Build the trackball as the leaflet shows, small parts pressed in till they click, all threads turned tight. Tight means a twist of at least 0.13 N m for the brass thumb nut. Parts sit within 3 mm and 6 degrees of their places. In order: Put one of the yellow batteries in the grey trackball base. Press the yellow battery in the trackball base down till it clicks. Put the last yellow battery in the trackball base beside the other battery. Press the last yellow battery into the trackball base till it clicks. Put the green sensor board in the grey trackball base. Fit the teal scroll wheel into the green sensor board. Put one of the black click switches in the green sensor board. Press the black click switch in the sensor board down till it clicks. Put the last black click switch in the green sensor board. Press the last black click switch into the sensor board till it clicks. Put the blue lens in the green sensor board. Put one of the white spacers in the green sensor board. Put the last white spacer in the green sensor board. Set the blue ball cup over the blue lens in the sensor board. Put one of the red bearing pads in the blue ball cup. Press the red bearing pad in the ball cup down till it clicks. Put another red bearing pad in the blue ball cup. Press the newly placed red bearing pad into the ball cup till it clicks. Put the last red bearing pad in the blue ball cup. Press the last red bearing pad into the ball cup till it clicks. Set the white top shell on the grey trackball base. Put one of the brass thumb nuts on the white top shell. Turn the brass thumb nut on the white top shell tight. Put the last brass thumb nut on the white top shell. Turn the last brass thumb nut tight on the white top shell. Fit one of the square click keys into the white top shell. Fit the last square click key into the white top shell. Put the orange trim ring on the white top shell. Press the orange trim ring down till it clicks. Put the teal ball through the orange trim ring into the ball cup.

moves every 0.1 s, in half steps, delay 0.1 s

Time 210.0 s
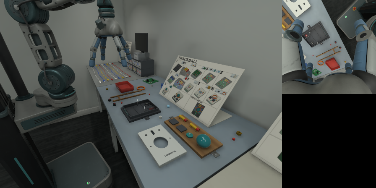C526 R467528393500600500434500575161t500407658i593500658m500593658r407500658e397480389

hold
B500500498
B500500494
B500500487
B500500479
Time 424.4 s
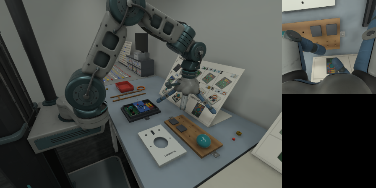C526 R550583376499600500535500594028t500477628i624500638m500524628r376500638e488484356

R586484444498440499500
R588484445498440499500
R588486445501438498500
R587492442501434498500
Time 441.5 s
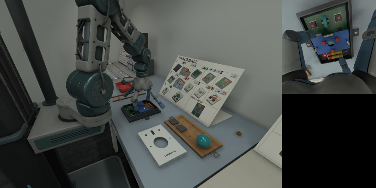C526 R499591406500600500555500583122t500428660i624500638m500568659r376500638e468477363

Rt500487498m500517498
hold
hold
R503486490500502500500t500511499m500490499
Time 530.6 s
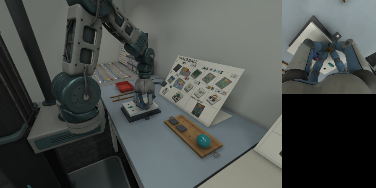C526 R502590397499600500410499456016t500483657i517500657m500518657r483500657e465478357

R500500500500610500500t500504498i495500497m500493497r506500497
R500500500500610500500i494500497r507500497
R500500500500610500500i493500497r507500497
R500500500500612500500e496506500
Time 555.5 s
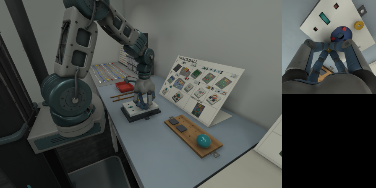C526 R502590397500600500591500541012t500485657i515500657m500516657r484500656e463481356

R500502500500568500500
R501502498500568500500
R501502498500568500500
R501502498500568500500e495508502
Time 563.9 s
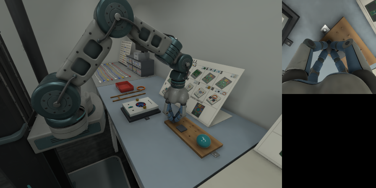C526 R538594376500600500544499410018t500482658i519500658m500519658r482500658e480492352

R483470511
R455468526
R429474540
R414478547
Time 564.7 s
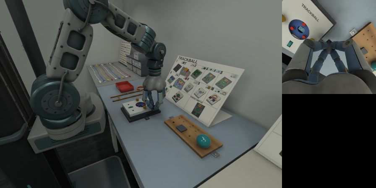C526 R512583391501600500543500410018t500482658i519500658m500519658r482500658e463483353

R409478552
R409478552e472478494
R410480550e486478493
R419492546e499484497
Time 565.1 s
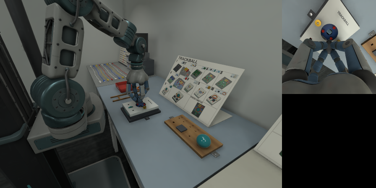C526 R491579401501600500543500410018t500482658i519500658m500519658r482500658e453478352

R432506539e508490506
R457524525e515496515
R481532510e517500518
R495522502
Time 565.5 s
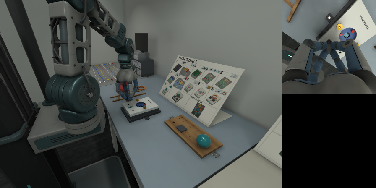C526 R479581408500600500543500410018t500482658i519500658m500519658r482500658e454476353

R500508500
hold
hold
hold
hold
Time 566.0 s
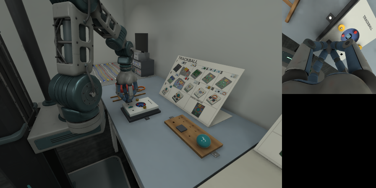C526 R479583408500600500543500410018t500482658i519500658m500519658r482500658e455476354

R500508500500502500500
R498516499
R498518499500502500500
R500514500
hold
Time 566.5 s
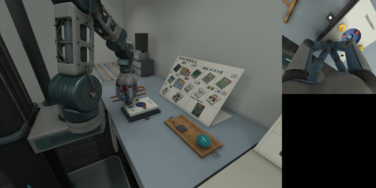C526 R479586408500600500542500409018t500482658i519500658m500519658r482500658e456476356

R500506500
hold
hold
R500504500
R500502500
R502502501
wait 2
R499502502
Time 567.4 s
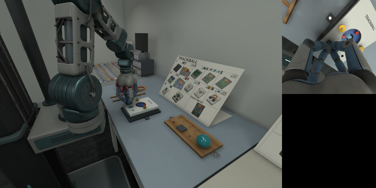C526 R479586408500600500541500409018t500482658i519500658m500519658r482500658e456476356

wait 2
R498502499
R499502497
hold
R501502498
hold
R503502499
R502502501
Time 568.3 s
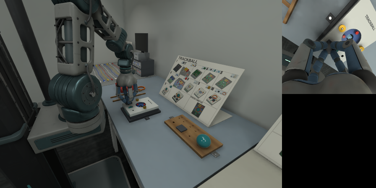C526 R479586408500600500542500409018t500482658i519500658m500519658r482500658e456476356

hold
hold
R498502499
R498504499
R500506500
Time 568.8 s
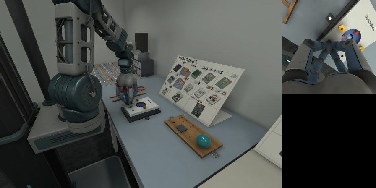C526 R479586408500600500541500409018t500482658i519500658m500519658r482500658e456476356

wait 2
R500504500
R500502500
hold
R502502501
R501502503
hold
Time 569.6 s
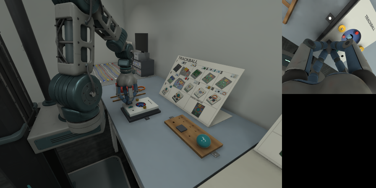C526 R479586408500600500542500409018t500482658i519500658m500519658r482500658e456476356

R499502502
R497502501
hold
R496502498
hold
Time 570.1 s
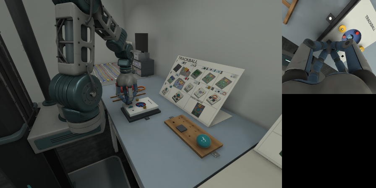C526 R479586408500600500541500409018t500482658i519500658m500519658r482500658e456476356

R499502497
R500502496
hold
R502502496
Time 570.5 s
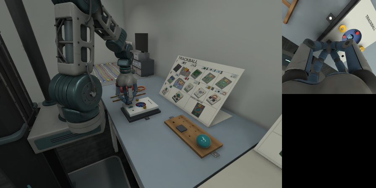C526 R479586408500600500542500409018t500482658i519500658m500519658r482500658e456476356

hold
R503502499
hold
R504500502
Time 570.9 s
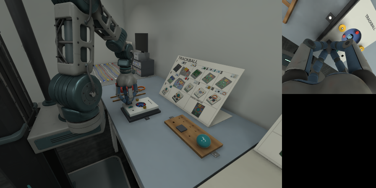C526 R479586408500600500542500409018t500482658i519500658m500519658r482500658e456476356

hold
hold
R499500502
R499502502
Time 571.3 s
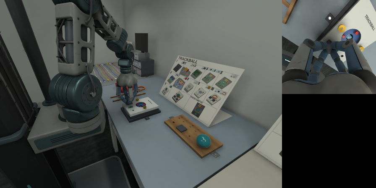C526 R479586408500600500542500409018t500482658i519500658m500519658r482500658e456476356

R498502499
R498502499
R498504499
hold
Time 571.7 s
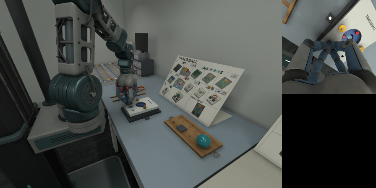C526 R479587408500600500542500409018t500482658i519500658m500519658r482500658e456476356

hold
R500500500
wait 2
R500506500
R500512500
R500516500
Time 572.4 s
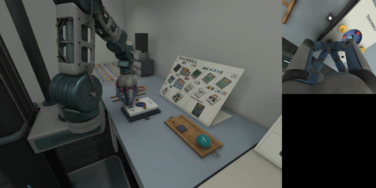C526 R479588408500600500542500409018t500482658i519500658m500519658r482500658e457477357

R500516500
R500522500
R500526500
R500526500
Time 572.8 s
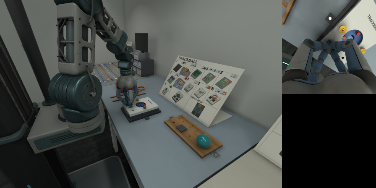C526 R479589408500600500542500409018t500482658i519500658m500519658r482500658e457477358

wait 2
R500512500
R500502500
R500500500
hold
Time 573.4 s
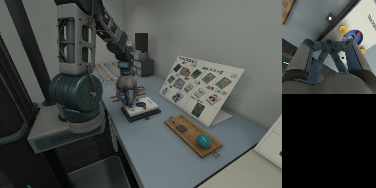C526 R479589408500600500542500409018t500482658i519500658m500519658r482500658e457477357

hold
Rt500505497i491500496m500491496r509500496
Rt500500499i498500498m500497498r502500498
Rt500494499i505500499m500504499r495500499
Rt500492500i507500500m500507500r493500500
Ri507500501m500508501r492500501
Rm500505501r496500501
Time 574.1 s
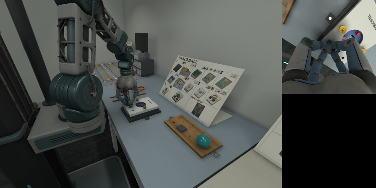C526 R479589408500600500542500409026t500477657i522500657m500522657r478500657e457477358

Ri502500500m500502500
hold
R500490500
R501474498
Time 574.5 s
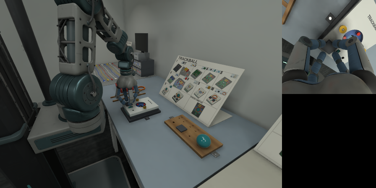C526 R479588408500600500542500409034t500474657i526500657m500526658r474500658e457477358

R515468488
R540478471
R564490457
R579502444
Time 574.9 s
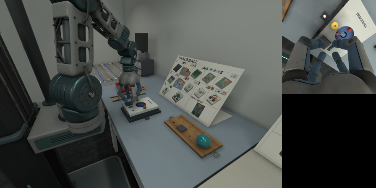C526 R485583404500600500542500409034t500474657i526500657m500526658r474500658e456476353

R585508441
R586510439500498500500
R586510439
R587510437
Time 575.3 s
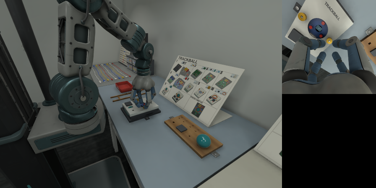C526 R503585392499600500543501409034t500474657i526500657m500526658r474500658e460477351

R587510437
R586508439
R586508439
R586510439499498497500e546524490
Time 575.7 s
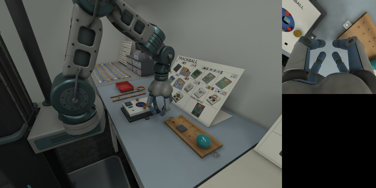C526 R522586378499600500543501410034t500474657i526500657m500526658r474500658e469479351

R585510441e549526489
R582510444e549528488
R565516455
R537526472
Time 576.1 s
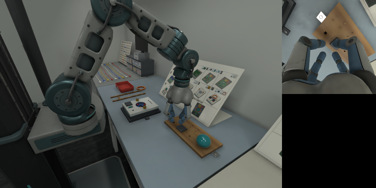C526 R540589366499600500543501410034t500474657i526500657m500526658r474500658e480485349

R517524489
hold
hold
hold
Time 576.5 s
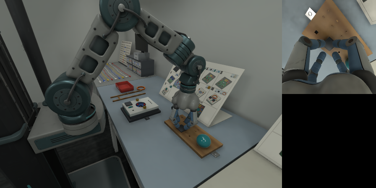C526 R543593364500600500543500410034t500474657i526500657m500526658r474500658e485488348

R500500500
Rt500504500i496500500m500496500r504500500
Rt500507497i489500495m500489495r511500495
Rt500503500i496500500m500496500r503500500
Rt500507497i489500495m500488495r512500495
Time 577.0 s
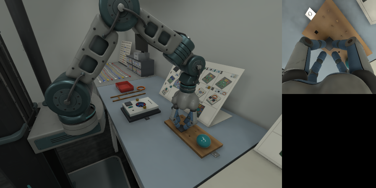C526 R543593364500600500543500410026t500477657i522500657m500522657r478500657e485488348

Rt500499501i503500502m500503502r497500502
Rt500505498i493500497m500492497r508500497
Rt500497502i506500503m500506503r494500503
hold
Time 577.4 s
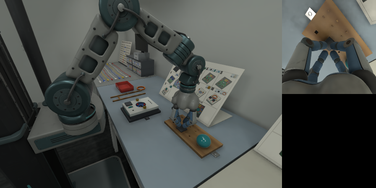C526 R543593364500600500543500410018t500481656i518500655m500517655r483500655e485488348

R500502500i506500503
R501510503
R503518504500498500500
R504520502
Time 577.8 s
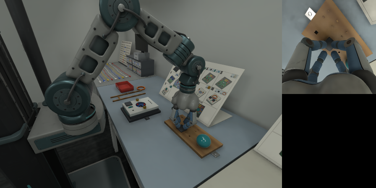C526 R543593364500600500543500410024t500478657i522500657m500521657r479500657e486488348

R502518501
R500512500
hold
hold
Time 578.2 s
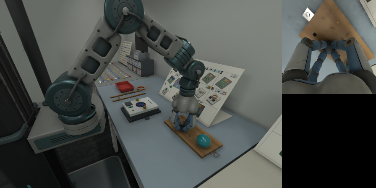C526 R544597364500600500544500410024t500478657i522500658m500522657r479500658e488489349

Rt500505500i495500500m500495500r505500500
hold
Rt500505500i494500500m500495500r506500500
Rt500501500i494500500m500494500r506500500
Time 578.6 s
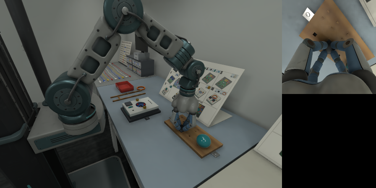C526 R544597364500600500544500410019t500482658i519500658m500519658r481500658e487489349

Rt500502499i498500499m500498499r502500499
Rt500505497i493500496m500493496r507500496
Rt500507496i489500494m500489494r511500494
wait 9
R500502500
R500498500
R499494502
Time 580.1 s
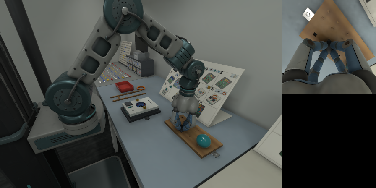C526 R544597364500600500544500410018t500482657i519500658m500519658r482500658e487489349

R499488502
R500486500
R500488500
R500492500
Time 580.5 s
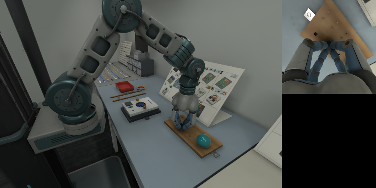C526 R544595364500600500544500410018t500482657i519500658m500519658r482500658e486488349

hold
hold
hold
R491484504
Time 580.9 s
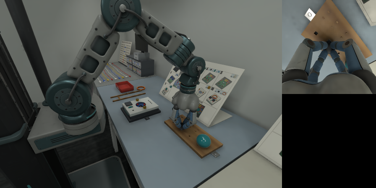C526 R544594364500600500544500410018t500482657i519500658m500519658r482500658e486488348

R477470513
R448470527
R422478540
R407482548
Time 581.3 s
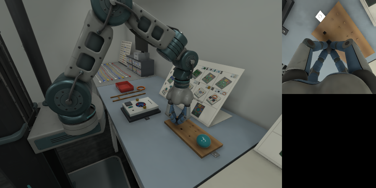C526 R536589368500600500544500410018t500482657i519500658m500519658r482500658e480485349

R400482552499500502500
R400484552
R400484552
R400482552
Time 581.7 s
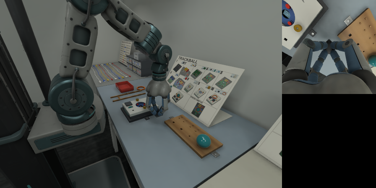C526 R515585379500600499544499410018t500482657i518500658m500519658r482500658e466478349

R400482552
R402482552
R410486547e463496489
R435504533
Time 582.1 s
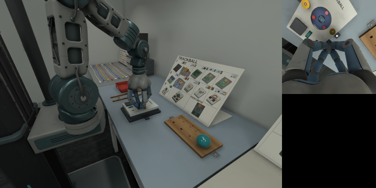C526 R494581389501600499544499410018t500482657i518500658m500519658r482500658e455475346

R460518520
R485518510
hold
hold
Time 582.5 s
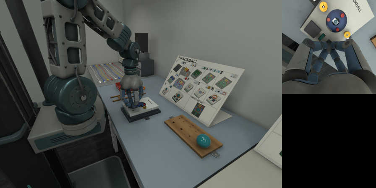C526 R487584393500600499544499410018t500482657i518500658m500519658r482500658e452475347

hold
R500508500
R500516500500498500500
R500518500
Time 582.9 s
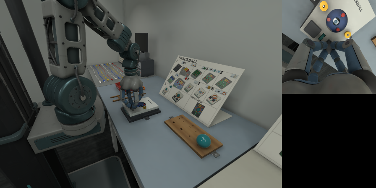C526 R486585393500600500544500410018t500482657i518500658m500519658r482500658e453475347

R502514501
hold
hold
R500504500
R500502500
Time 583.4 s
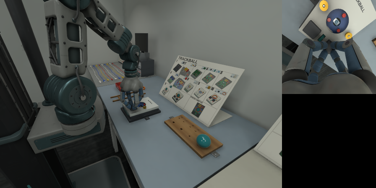C526 R486586393500600500545500411018t500482657i518500658m500519658r482500658e454475348

R502502501
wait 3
R499502502
hold
R500502500
R501502498
hold
hold
R503502499
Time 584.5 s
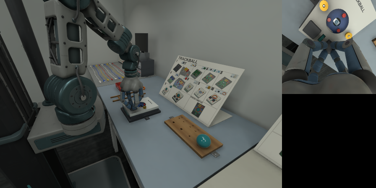C526 R486586393500600500545500411018t500482657i518500658m500519658r482500658e453475348

hold
R502502501
hold
hold
R500500500
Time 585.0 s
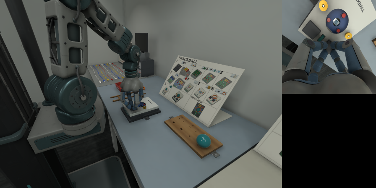C526 R487586393500600500545500411018t500482657i518500658m500519658r482500658e454475348

R500502500
R500504500
hold
hold
hold
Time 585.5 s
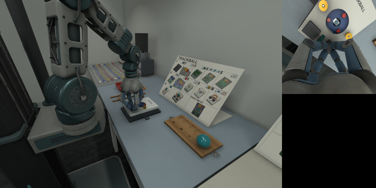C526 R487587393500600500545500411018t500482657i518500658m500519658r482500658e454475349

R500508500
R500514500
R500516500
R500516500
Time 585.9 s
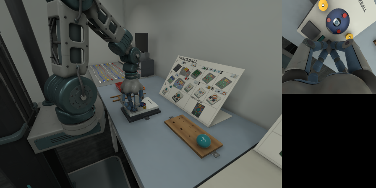C526 R487588393500600499545500411018t500482657i518500658m500519658r482500658e455476349

R500524500
R502528501
hold
hold
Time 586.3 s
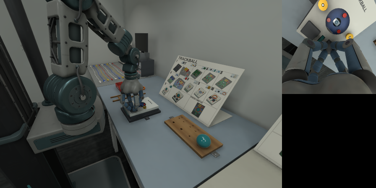C526 R487589393500600500545500411018t500482657i518500658m500519658r481500658e455475350

R500514500
R500502500
R500500500
hold
hold
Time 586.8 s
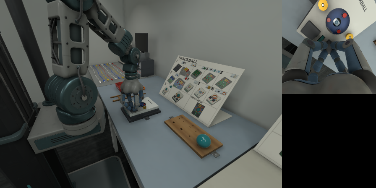C526 R487589393500600499545499411018t500481657i519500658m500519658r481500658e455476350

Rt500506498i491500496m500491496r509500496
Rt500501499i497500498m500497498r503500498
Rt500495500i505500499m500505499r495500499
Rt500493500i507500500m500507500r493500500
Rt500493500i508500500m500508500r492500500
Rt500496500i505500500m500504500r495500500
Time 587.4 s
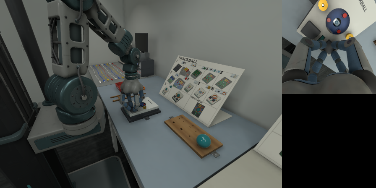C526 R487589393500600500545500411028t500476657i523500657m500523657r477500657e455476350

Ri502500500r498500500
hold
R500494500
R500484500
R500482500
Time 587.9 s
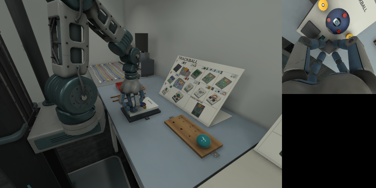C526 R487588393500600500545500411033t500474657i526500657m500526657r474500657e455475349

hold
hold
hold
R502488510t500488500i512500500m500513500r488500500
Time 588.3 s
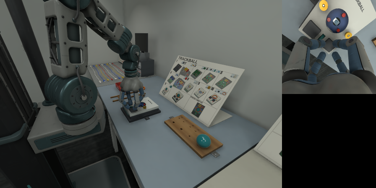C526 R487586393500600500545500411033t500474657i526500657m500526657r474500657e454475348

R505476525500498500500t500477500i523500500m500524500r477500500
R507486556500496500500
R511502583500494500500
R513512600500492500500m500505500
